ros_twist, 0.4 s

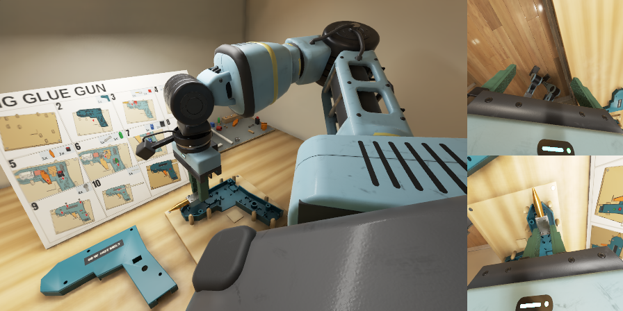R 376 -358 60, 1 -1 -100, 86 -52 1, 21. L 455 252 167, 0 0 -100, 41 -91 0, 110. Base. Head -70 34. Camera 197 -84 368, 28 -78 -55, -94 -34 0

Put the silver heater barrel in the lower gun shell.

right_twist: {linear: {x: -0.011, y: 0.006, z: -0.015}, angular: {x: -0.01, y: 0.02, z: -0.02}}
right_gripper: {position: 0.010}
left_twist: {linear: {x: 0.000, y: 0.000, z: 0.000}, angular: {x: 0.00, y: 0.00, z: 0.00}}
left_gripper: {position: 0.110}
cmd_vel: {linear: {x: 0.000, y: 0.000}, angular: {z: 0.000}}
head: {pan: 0.00, tilt: 0.00}
